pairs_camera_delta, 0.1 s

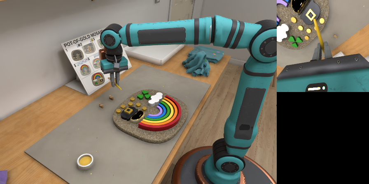R -107 -39 926, -3 82 58, -90 23 -37, 10. Camera 645, 2 -82 -57

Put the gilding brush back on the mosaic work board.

position x=-15 y=+0 z=+5 rotation rx=+2.7 ry=+15.9 rz=+11.9 grip=-4
